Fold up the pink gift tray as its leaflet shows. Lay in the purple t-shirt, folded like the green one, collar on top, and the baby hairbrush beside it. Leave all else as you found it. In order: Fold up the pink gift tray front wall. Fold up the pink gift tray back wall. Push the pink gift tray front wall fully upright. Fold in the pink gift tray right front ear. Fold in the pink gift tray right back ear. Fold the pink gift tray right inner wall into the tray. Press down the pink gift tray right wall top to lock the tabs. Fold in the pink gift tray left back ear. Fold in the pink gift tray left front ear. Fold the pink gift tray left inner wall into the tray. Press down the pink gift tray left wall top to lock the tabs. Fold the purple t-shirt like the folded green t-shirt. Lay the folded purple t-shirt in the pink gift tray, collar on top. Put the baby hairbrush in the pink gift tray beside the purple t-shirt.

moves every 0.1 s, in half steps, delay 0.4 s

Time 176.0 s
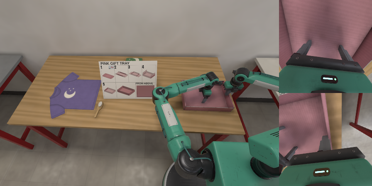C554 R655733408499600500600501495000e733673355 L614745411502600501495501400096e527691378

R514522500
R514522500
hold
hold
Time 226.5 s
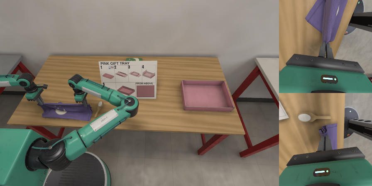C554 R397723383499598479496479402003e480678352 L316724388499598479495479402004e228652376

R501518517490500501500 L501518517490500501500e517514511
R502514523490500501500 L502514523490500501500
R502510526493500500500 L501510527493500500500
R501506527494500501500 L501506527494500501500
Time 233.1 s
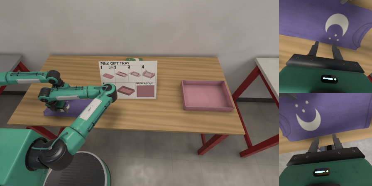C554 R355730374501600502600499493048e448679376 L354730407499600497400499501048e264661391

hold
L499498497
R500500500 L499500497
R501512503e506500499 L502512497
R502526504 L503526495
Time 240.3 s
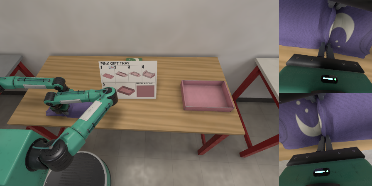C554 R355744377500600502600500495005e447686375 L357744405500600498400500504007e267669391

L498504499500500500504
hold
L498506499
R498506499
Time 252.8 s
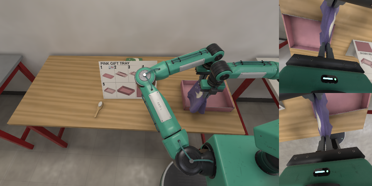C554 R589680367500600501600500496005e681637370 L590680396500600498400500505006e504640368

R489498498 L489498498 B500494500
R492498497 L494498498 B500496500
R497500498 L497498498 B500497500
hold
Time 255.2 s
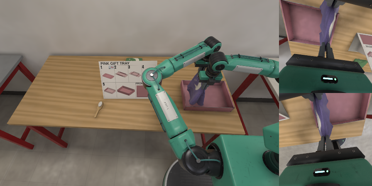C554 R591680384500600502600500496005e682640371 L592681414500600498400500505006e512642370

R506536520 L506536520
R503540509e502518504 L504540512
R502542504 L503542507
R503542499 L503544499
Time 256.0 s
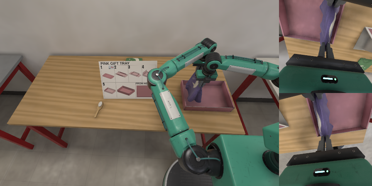C554 R593693396500600502600500496005e683646372 L594693426500600499400500505006e519648373

hold
hold
hold
hold
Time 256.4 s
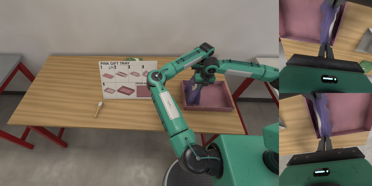C554 R593699396500600502600500496005e683650373 L594700426500600498400500505006e518651374

hold
R504498498 L504498498
hold
hold
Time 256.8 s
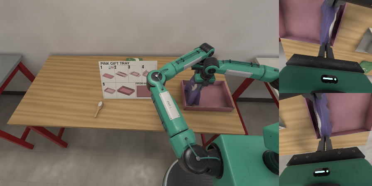C554 R593700396500600502600500496005e684651373 L594700426500600498400500505006e518651374

hold
hold
hold
hold
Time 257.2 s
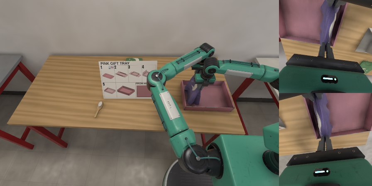C554 R593700396500600502600500496005e684651373 L594700426500600498400500505006e518651374

R502504497 L502504497
R502510497 L502512497
R507518497 L507518497
R514520497501500503500 L511520498501500503500
R523512498501500506500 L521512497501500506500
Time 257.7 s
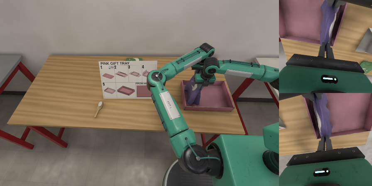C554 R593700396500600502600500496005e684651373 L594700426500600498400500505006e518651374

R529504495500500507500 L531502497500500507500
R534498496500500507500 L534498496500500507500
R534498496500500507500 L532498495502500508500
R531498497 L531498497
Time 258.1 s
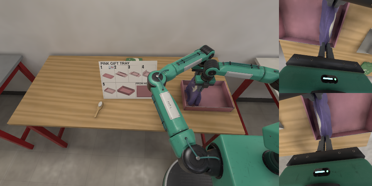C554 R595704396499600502600501496005e686653373 L596704425499600498400499505006e519653374

R532500495499500504500 L533498498501500506500
R532502495500500507500 L531502497500500507500e545492508
R531504497500500507500e543508490 L532504495500500507500
R531504497501500506500 L531502497501500506500
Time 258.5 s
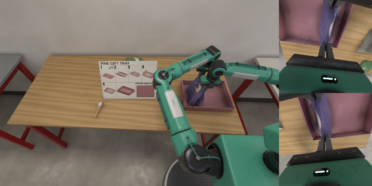C554 R601704396493600502600507496005e694655373 L603705425493600499400493505006e526652377

R529504495501500506500 L529504495501500506500
R529508495500500507500 L529506495501500506500
R531508497 L531508497500500507500
R531508497498500506500 L531510497500502507500
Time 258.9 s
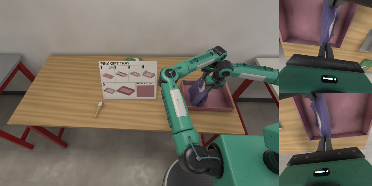C554 R608705395489599502599511496005e703657371 L609705425489599499401489504006e534651378

R529510495500500507500 L529510495501502506500
R527512496500500507500 L527512496501500506500
R524512497501500506500 L524512497501500506500
R519512496 L519510496501500506500
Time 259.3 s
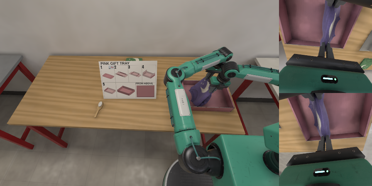C554 R614706395485599502599515496005e711659368 L616707425484599499401484505006e542651379

R514510497501500503500 L514508497
R507504497 L507504497
L501500498
hold
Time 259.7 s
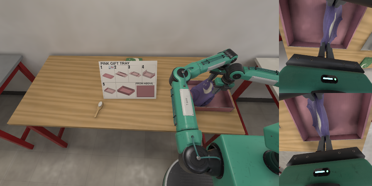C554 R620709395480598503598520496005e719663365 L622710424480598499402480505006e550653380

hold
L498498499499500502500
hold
R497498498
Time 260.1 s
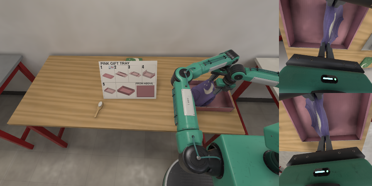C554 R622710394479598503598521496005e721664364 L623711424480598500402480505006e553653380

hold
hold
hold
hold
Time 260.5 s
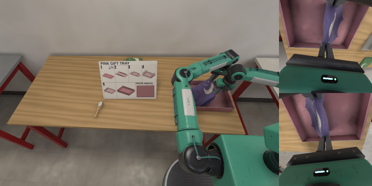C554 R622710394479598503598521496005e721664364 L623711424479598499402479505006e553653380

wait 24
R504502498 L504502498
R509508497501500503500 L509506497501500503500
R517514497499500504500 L517512497
R521516497499500504500 L521516497502500504500
R523518498501500506500 L521520497501500506500
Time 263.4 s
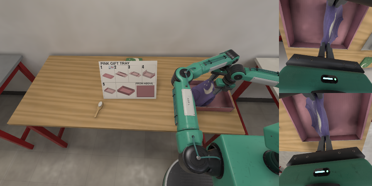C554 R621710394479598503598521496005e721664364 L623711424479598499402479505006e553653380

R521520497501500506500 L519520496501500506500
R521520497e524512485 L519520496e533508498
R519522496501500503500e524510485 L519520496501500503500
R519522496499500504500 L519520496499500504500
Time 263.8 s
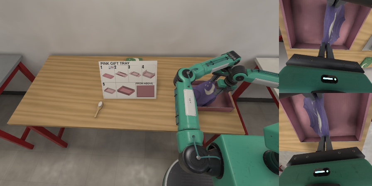C554 R625713394477597502597523496005e725667362 L627714424477597499403477505006e557655380

R519522496 L519522496
R518522498501500503500 L518522498501500503500
R517522497501500503500 L517522497502500504500
R517524497501502503500 L515522495
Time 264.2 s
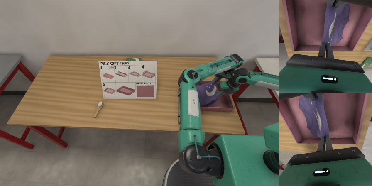C554 R629718394474596503596526496005e731669359 L631719424474597500403474505006e564656380

R517524497501500503500 L517522497501500503500
R515524495501500503500 L516524498501500503500
R515524495499500504500 L514526497499500504500
R514524497 L514524497
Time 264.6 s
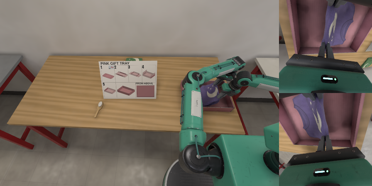C554 R634723394472596503596528496005e735673356 L635724424471596500404471504006e570660379

R516524498501500503500 L514524497501500503500
R514524497501500503500 L514524497
R512526496501500503500 L512524496501500503500
R512526496501500503500 L512526496501500503500
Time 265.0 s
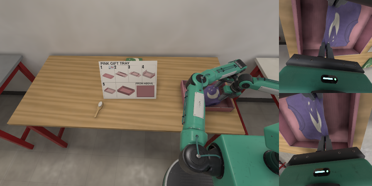C554 R637729394469595503595531496005e739676352 L639729424469595500405469504006e576664378

R511526498501500503500 L511526498501502503500
R508520498 L508520498
R506514499 L504514498502500501500
R501506498 L501506496
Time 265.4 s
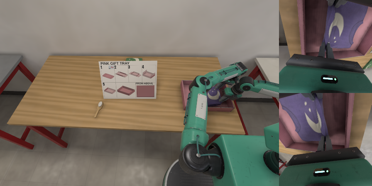C554 R641734393467594503594533496005e742680349 L643735423467595500406467504006e582668376

L499500497
hold
hold
hold
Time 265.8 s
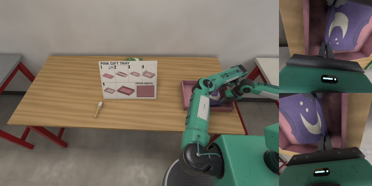C554 R643739394466594503594534496005e744682347 L645740423466594500406466505006e586671375

hold
hold
L494498498
hold
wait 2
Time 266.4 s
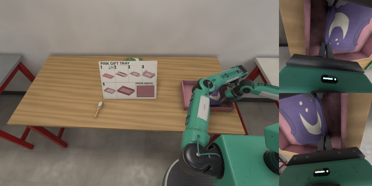C554 R643740393466594503594534496005e744682347 L645740423466594500406466505006e586671375

hold
R499498497500500500514 L498498496500500500513
hold
hold
hold
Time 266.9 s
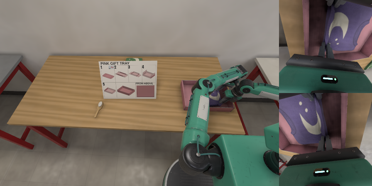C554 R643740393466594503594534496005e744682347 L645740423466594500406466505006e585671375

L498498499
hold
hold
hold
R503488499 L502490497e512492496
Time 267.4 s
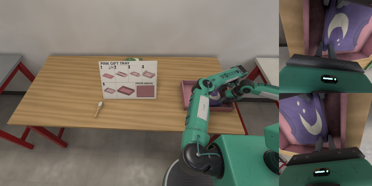C554 R643740393466594503594534496019e744682347 L645740423466594500406466505019e585671375

R507474497501500498500e506482499 L507478497
R509458497501500496500 L509462497501500496500
R512448496500500493500 L507454497500500493500
R509444494499500487500 L501450498501500491500
R507442493498500484500 L498448496502500487500
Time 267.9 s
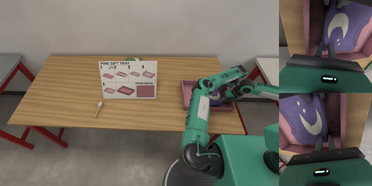C554 R644739393466594503594534496019e744682347 L645740423466594500406466505019e586670375

R507442490498500484500 L494448494501500484500
R510444485500500486500 L490450493501500484500
R516448479499500487500 L487452491500500486500
R522450474499500487500e505464496 L479454491499500487500e456474509
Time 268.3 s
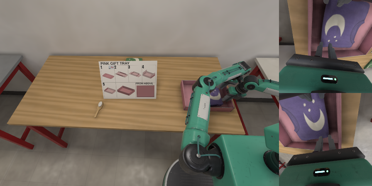C554 R646729393471596503596529496019e745676347 L647731423470595500405470505019e584665375

R525454469499500487500e511464491 L472458491499500490500
R526458467498500489500 L469460492499500490500
R530462465498500489500 L465464491499500487500
R531466463498500489500 L459468492499500487500
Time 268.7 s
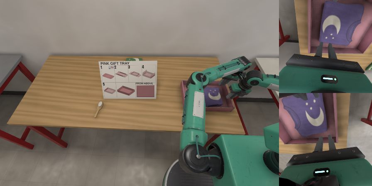C554 R649718390481598503598519496019e743668349 L646721422481598501402481505019e574660378

R533470462498500492500 L457470493499500490500
R534474460498500492500 L458474491498500492500
R537476458498500492500 L457478493498500492500
R534480460498500492500 L457480493498500492500
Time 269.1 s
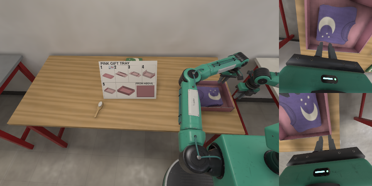C554 R655709384489599502599511495019e746662346 L640713421489599501401489505019e562655380

R528484465498500492500 L461484494500500493500
R519488474 L470490495501500496500
R510494485499500497500 L483494496
hold
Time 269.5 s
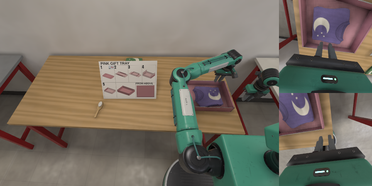C554 R663703375496600501600505495019e751658340 L631707419496600500400496505019e549653380

hold
hold
hold
hold
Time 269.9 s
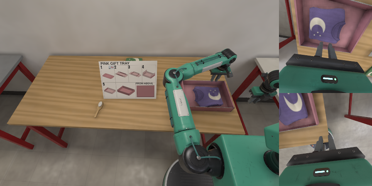C554 R668701370499600500600501495019e755657337 L625705418500600500400500505019e541653379

hold
L478498490500492500521
L456496480500484500500
L431494471501476498500e429494487
L412494463500470500500e411494479
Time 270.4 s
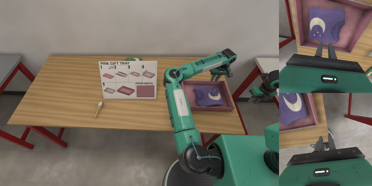C554 R668701370500600500600500495019e754657337 L625705418500600500400499505019e541653379

L404494461500468500500e407496474
Re499494502 L404494461500466500500e410496469
L404496461500466500500e411496465
L403496462499466502500
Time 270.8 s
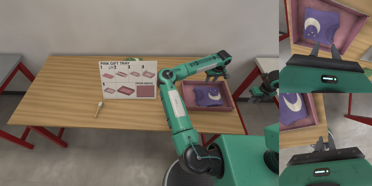C554 R668701370499600500600501495019e754657337 L615705414500600501400500492040e532653378

L402496464499466502500
L401498466500466500500
L399498467500464500500
L403498469499464502500e425500443
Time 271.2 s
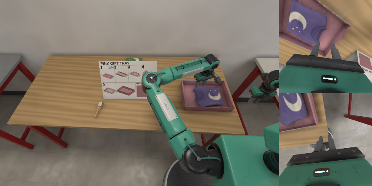C554 R668701370500600500600500495019e754657336 L594704406500600501405500467040e511651371

L406498472499464502500
L411498472500464500500
L411500472500462500500
L412500473499462502500
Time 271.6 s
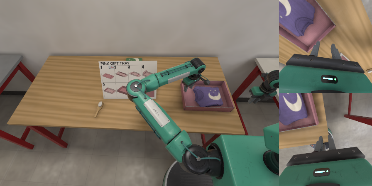C554 R668701370500600500600500495019e754657336 L573704399500600501417501444040e492653360

L414500474499464502500
L413500476500464500500e450506431
L414502474500462500500
L414502474500462500500
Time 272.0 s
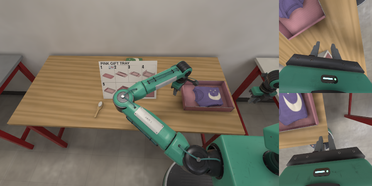C554 R668701370500600500600500495019e754657337 L554704393500600501436500423040e477654346

L414504477499464502500
L415504480499464502500
L415504480499462502500
L414504482500462500500
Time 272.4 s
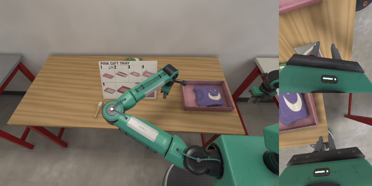C554 R668701370500600500600500495019e754657337 L536705388500600500459500409040e465656331

L414504484500462500500
L413504486500462500500
L414504489499464502500
L415504492501464503500
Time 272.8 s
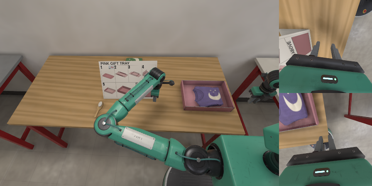C554 R668701370500600500600500495019e754657337 L517706384500600500485500401040e458660316

L413504493502462501500
L411506494500462500500
L410506495500464500500
L411506497499464502500
